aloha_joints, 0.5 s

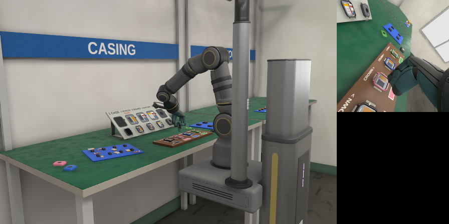R joints -3 7 -5 118 -40 65 115, 398 -113 54, -1 1 -100, -11 -99 -1, 0, tips 19 38 69, 14 43 106, 5 37 63. Torso joints 417. Base. Camera -472 998 364, 64 -76 -15, -77 -64 -2
[-0.052, 0.119, -0.080, 2.065, -0.699, 1.138, 2.015, 0.00, 0.019, 0.038, 0.069, 0.014, 0.043, 0.106, 0.005, 0.037, 0.063, 0.417, 0.000, 0.000, 0.000]

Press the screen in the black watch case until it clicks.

[-0.211, 0.190, 0.011, 2.088, -0.844, 1.294, 2.339, 0.00, 0.018, 0.038, 0.068, 0.014, 0.040, 0.105, 0.006, 0.037, 0.063, 0.417, 0.000, 0.000, 0.000]
